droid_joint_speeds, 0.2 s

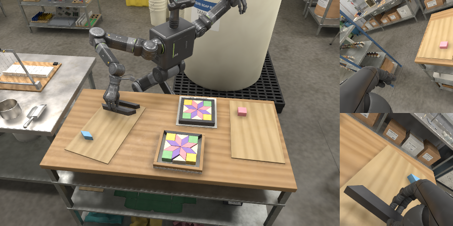R joints 76 141 -83 133 62 -58 68, 155 -590 86, 0 0 -100, 47 -88 0, 14, tips 16 33 124, 23 62 125, 6 61 126, -10 41 57, -21 41 52. L joints 163 62 -86 107 115 -115 51, 263 289 452, 0 0 -100, -100 0 0, 96, tips 15 12 123, 21 -106 124, 4 -106 125, -13 -107 122, -28 -104 102. Torso joints 241. Base. Camera 1205 -1106 1100, -54 49 -69, 67 74 -1

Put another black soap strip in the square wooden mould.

[-0.06, -0.27, 0.27, -0.19, 0.34, 0.14, -0.58, 1.00, 0.000, 0.000, 0.000, 0.000, 0.000, 0.000, 0.000, 0.000, 0.000, 0.000, 0.000, 0.000, -0.002, 0.004, -0.005, 0.00, 0.00, 0.00, 0.00, 0.00, 0.00, 0.00, 0.00, 0.000, 0.000, 0.000, 0.000, 0.000, 0.000, 0.000, 0.000, 0.000, 0.000, 0.000, 0.000, 0.000, 0.000, 0.000, -0.001, 0.000, 0.000, 0.00]
